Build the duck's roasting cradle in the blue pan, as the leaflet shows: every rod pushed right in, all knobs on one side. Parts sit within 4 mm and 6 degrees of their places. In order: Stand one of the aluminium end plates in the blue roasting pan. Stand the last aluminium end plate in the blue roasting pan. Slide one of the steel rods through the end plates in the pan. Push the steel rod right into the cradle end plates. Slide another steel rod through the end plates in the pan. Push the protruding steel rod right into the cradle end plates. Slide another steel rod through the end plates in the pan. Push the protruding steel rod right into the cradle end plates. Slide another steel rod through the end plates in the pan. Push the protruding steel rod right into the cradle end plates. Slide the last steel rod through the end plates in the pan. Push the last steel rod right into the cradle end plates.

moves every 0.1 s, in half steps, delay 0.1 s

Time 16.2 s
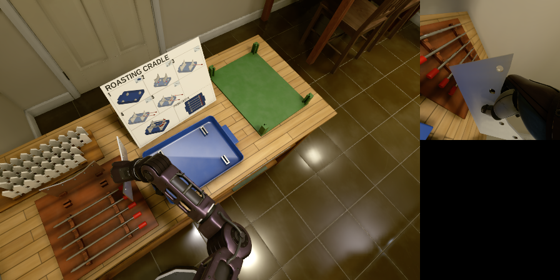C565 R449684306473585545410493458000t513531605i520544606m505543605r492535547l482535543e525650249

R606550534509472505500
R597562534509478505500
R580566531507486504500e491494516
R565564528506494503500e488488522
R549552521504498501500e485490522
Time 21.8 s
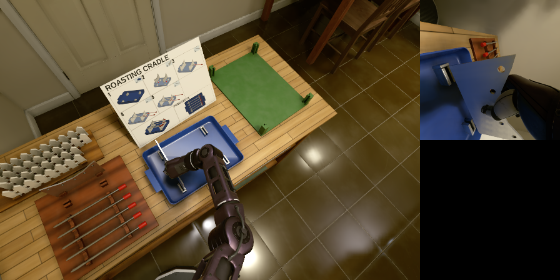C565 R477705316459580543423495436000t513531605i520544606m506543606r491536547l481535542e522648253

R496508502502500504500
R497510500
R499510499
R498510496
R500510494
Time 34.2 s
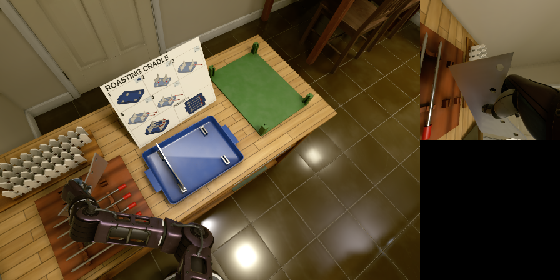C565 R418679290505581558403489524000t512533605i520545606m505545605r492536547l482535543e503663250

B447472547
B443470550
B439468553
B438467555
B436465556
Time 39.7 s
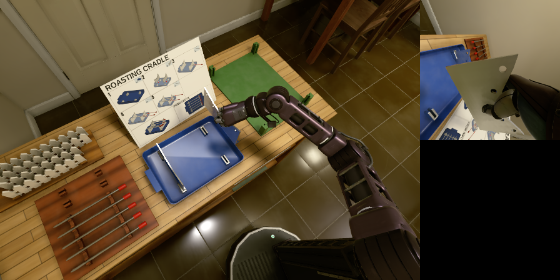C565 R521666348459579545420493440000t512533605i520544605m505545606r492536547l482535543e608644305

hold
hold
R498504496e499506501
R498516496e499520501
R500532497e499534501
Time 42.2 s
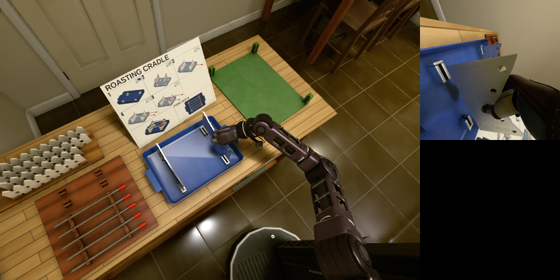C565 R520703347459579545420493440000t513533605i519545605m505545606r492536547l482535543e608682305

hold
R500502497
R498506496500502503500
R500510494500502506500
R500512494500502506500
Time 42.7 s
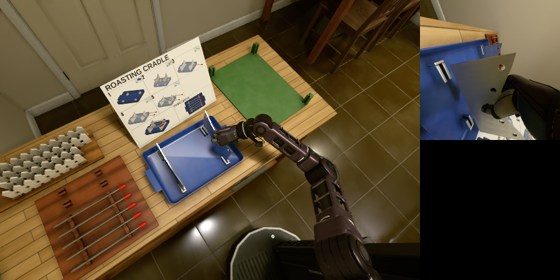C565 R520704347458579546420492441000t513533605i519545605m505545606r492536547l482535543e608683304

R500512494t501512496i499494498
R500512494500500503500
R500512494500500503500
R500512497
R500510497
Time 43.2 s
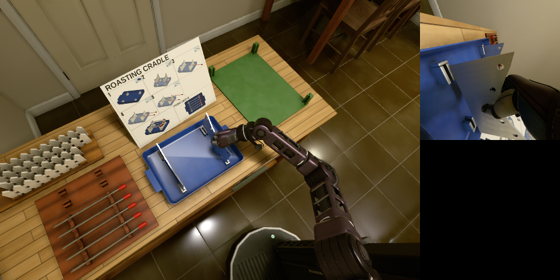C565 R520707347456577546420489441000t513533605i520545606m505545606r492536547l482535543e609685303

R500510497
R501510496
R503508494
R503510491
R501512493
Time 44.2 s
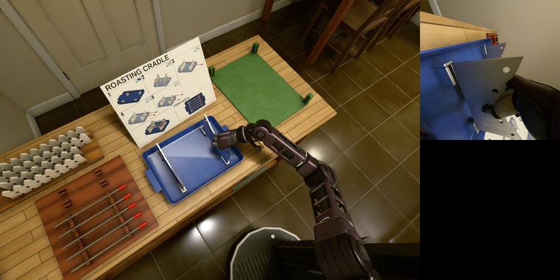C565 R521709346456578545420489441000t513533605i520545606m505545606r492536547l482535543e609686302

hold
R500492497
R500484497
R500478497
R497478497
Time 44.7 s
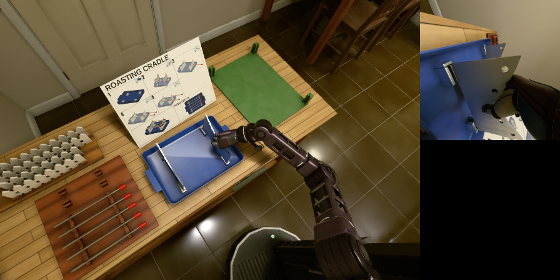C565 R521708346456577546420489441000t513533605i520545606m505545606r492536547l482535543e609686302

R497484497
Rt500511496
R500496497
hold
hold
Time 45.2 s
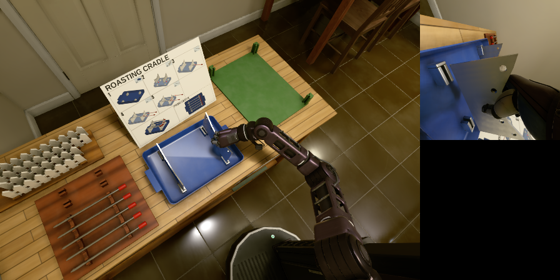C565 R521705347456577546420489441000t512533605i520545606m505545606r492536547l482535543e609685303

hold
hold
R499500499501498499500
R497502500506496497500
R497506500507494496500
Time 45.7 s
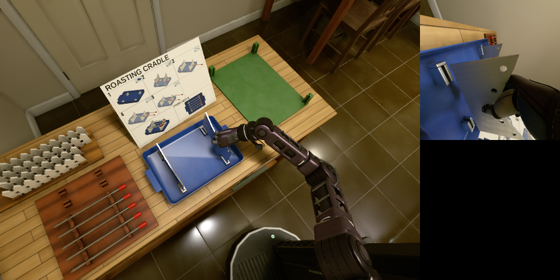C565 R521706347456577546420489441000t512533605i520545606m505545606r492536547l482535543e609685303

R497508500
R497510497501496499500
R498510496
R498510496
R501510496
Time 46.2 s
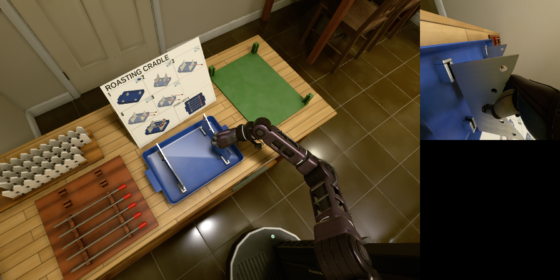C565 R520708347456577546422493438000t512533605i520545606m505545606r492536547l482535543e608685303

R503508494
R504508493
R501508493
R500508494499500499500
R500510497496500496500
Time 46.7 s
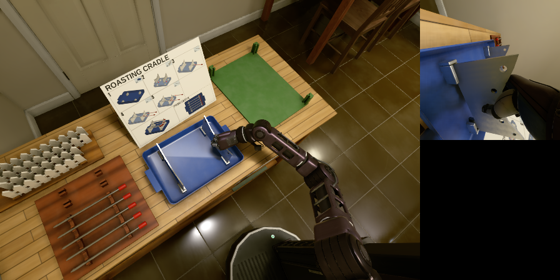C565 R521710346456577546422493438000t512533605i520545606m505545606r492536547l482535543e609686302

R499510499496500496500
R499510499496500496500
R499510499497500497500
R499510499497500497500
R499510499497500497500
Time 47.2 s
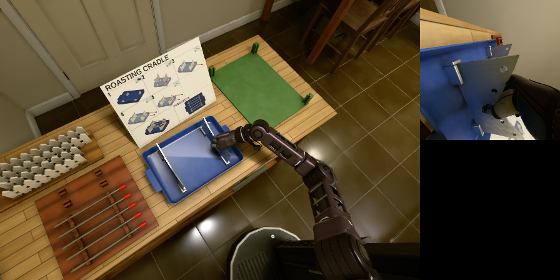C565 R521714347458580544422493438000t512533605i520545606m505545606r492536547l482535543e607686303

R499506499
R499502499
hold
hold
Rt501506498i500497499m500497499
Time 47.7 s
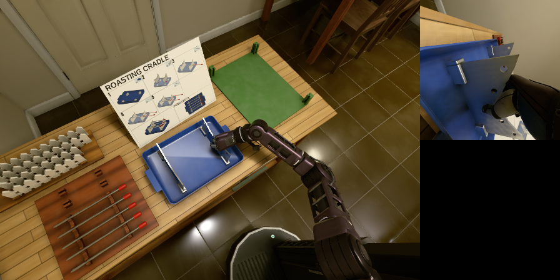C565 R520715347459581543422493438000t512533605i520545606m505545606r492536547l482535543e606686303

Rt499500500i500499500m500499500
Rt500498500i500502500m500502500
R500500497t500496500i500504500m500504500
Rt500490499i500511499m500511499r500500501l500500501
Rt500490499r500499504l500498504
Rt500493500r500499503l500499503
Ri500503500r500499505l501498505
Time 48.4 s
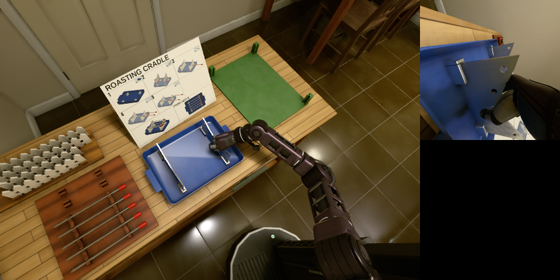C565 R520715347459581543422493438021t512522604i520556605m506556605r492535550l482534546e606686303

Rr500499504
Rr500499504
R500486494r500500502
R503466491r500500502l500500501
R507440487r500500501
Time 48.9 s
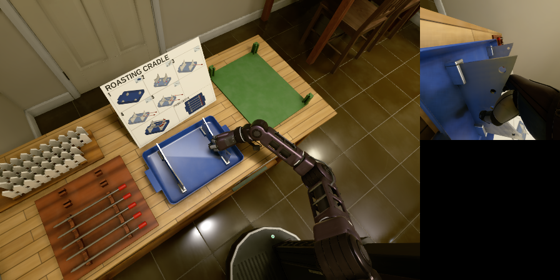C565 R521714347459580543422493438023t512521605i520557605m506557605r492534555l482533549e607686303

R509416481
R505402474497504503500
R493400463493512507500e502492504
R480418457489520512500e489514495
R466446452486528515500
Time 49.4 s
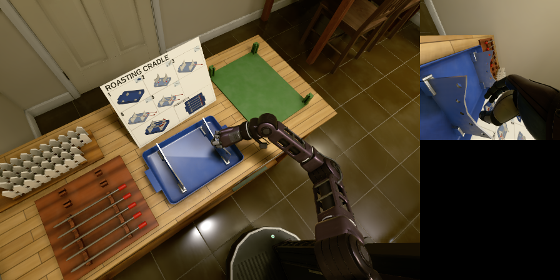C565 R521692340459580543418487444023t512521605i520557605m506557605r492534555l482533550e609682305

R457474452484532517500
R453492453484532520500
R452498455484532520500e478536479
R451502456484532520500e475536480
R452502455482532519500
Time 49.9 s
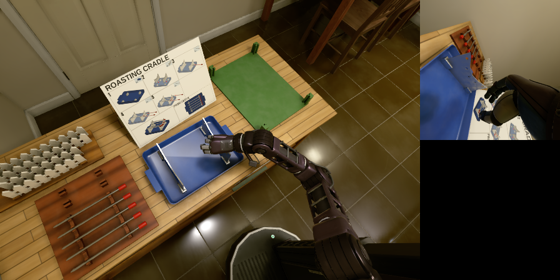C565 R510689330458580543410468471023t512521605i520557605m506557605r492534555l482533550e605690301

R452502455482532519500
R452502455484532520500
R451502456484534520500
R450502453484534520500
R452502455484534517500
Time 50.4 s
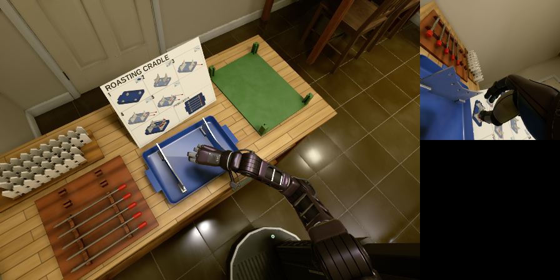C565 R498689319457579543413451501023t512521605i520557605m506557605r492534555l482533550e591703289

R452502455485532519500
R452502458485532519500
R451502456484532520500
R452502458482534519500
R453502456484532517500
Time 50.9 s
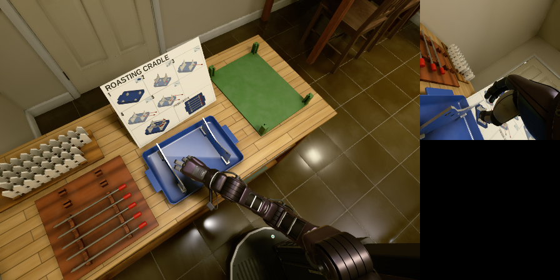C565 R488690310456578544424441528023t512521605i520557605m506557605r492534555l482533550e576712274

R452502455485532519500e431508405
R450504451485532519500e441500417
R447508445484534517500e448494432
R446514435483532515500e453490445
R444524423483528512500e455488433
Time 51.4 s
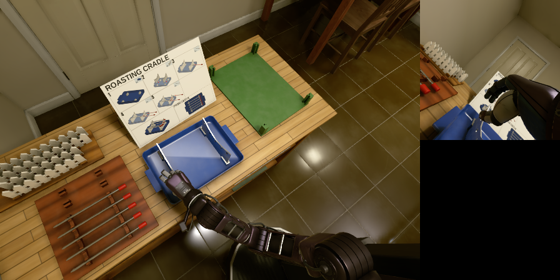C565 R474692297457578545447438558023t512521605i520557605m506557605r492534555l482533550e558713251

R443534411485520508500e459486421
R448542404486510500500e469486422
R453548401489504495500
R457552402490500493500
R459548409491500495500e484488471
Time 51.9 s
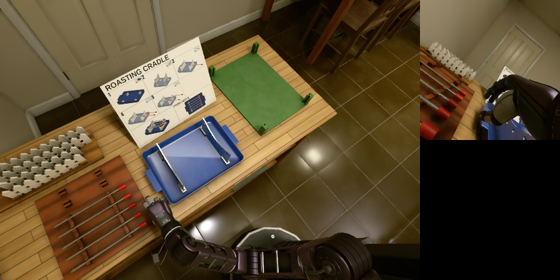C565 R462702275461583540453445569023t512521605i520557605m506557605r492534555l482533550e551709233

R464542419491500495500e484488485
R473532439493500496500
R480524454494498497500
R489514471497498497500e493496499
R497506486e496498507
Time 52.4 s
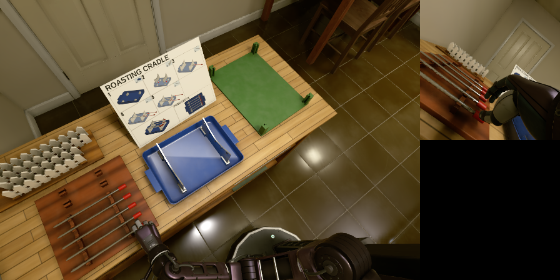C565 R455710261463586536451450571023t512521605i520557605m506557605r492534555l482533550e547707230

Re499500507
hold
R501498499
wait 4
R504498501
hold
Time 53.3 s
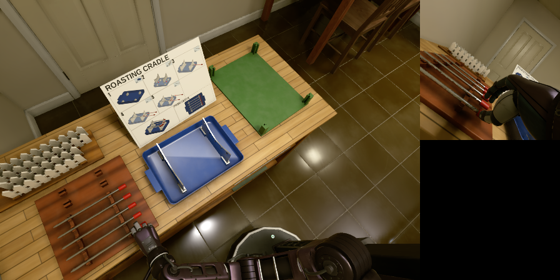C565 R455710260464586535451450571023t512521605i520557605m506557605r492534555l482533550e547707230

hold
hold
R497512503
R490524507
R485536513
R483538515499500501500
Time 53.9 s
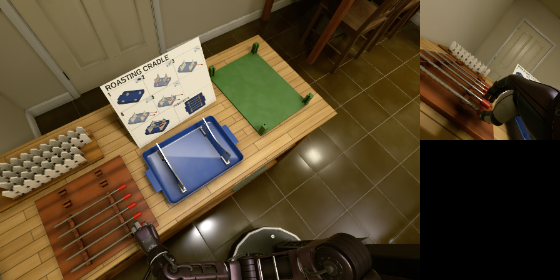C565 R454714262464586535451450571023t512521605i520557605m506557605r492534555l482533550e547707232

R486532512e495500520
R490524510e495500523
R496512504e496502516
hold
hold
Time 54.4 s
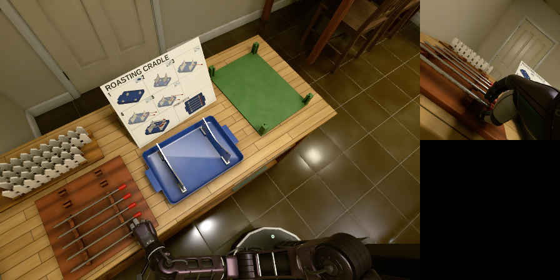C565 R451720264463586535451450572023t512521605i520557605m506557605r492534555l482533550e546707235

hold
hold
Rt500506500i500496500m500495500
hold
Rt500506500i500496500m500495500
Rt500506500i500496500m500495500
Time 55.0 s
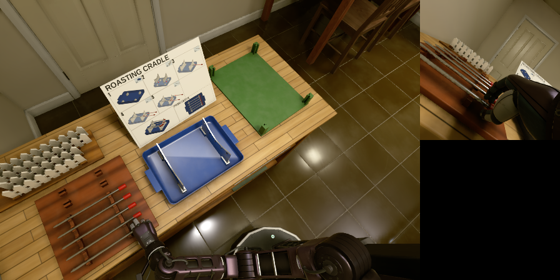C565 R451720264463586535451450572016t512525605i520554605m506553605r492534555l482533550e546707236

Rt500506500i500496500m500495500
Rt500502500i500495500m500497500
Rt500500499i500495500m500500499
Rt500499499i500495500
Ri500495500
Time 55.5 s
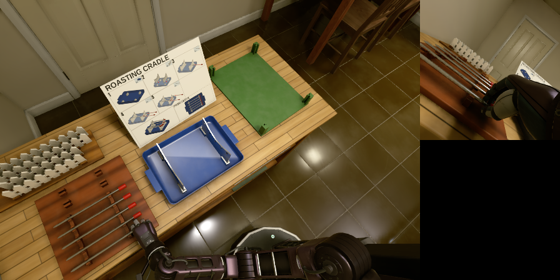C565 R451720264463586535451450572008t513529605i520548605m506550606r492534555l482533550e546707236

Ri500495500
Rt501511497i498496498m499495499r500500499
Rt502518494i497493496m499492497r500500497l500500498
R501488499l501500498
R501470499t502518493i498491496m499492496
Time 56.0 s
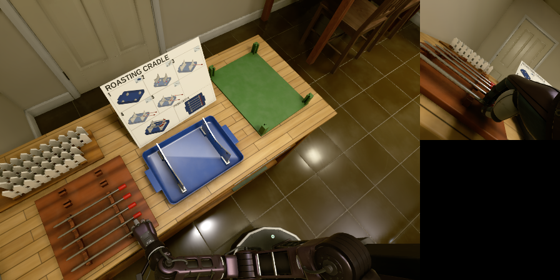C565 R451720264463586535451450572003t513531604i519545605m505549605r492534555l482533549e546707236

R507448507501500501500t501511495i499494497m500497498r500500498l501501498
R515428519503500503500t501509496i499494498m500498499r500500498
R528422543504500504500t500492503i501503501m501500503r500500503l500500503
R542426567509500505500
R552434585510500507500m500499502
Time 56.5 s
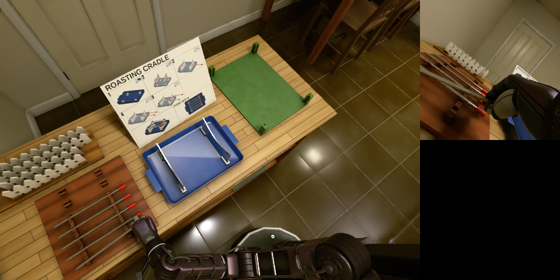C565 R454706270462585536452448571000t513535603i519544605m505544604r492534553l483533548e546708238

R558438593512502508500t501505498i500498499m500499499l500500501
R560444594509502508500t502520492i498490496m499493495r500500498l500500498e530514567
R562450594510500507500t504532483i497485493m499487491
R568460594t504531482i497485493m499485490r500500498e538512555
R575476592503500503500i497486493r500500498l501500498e542514537
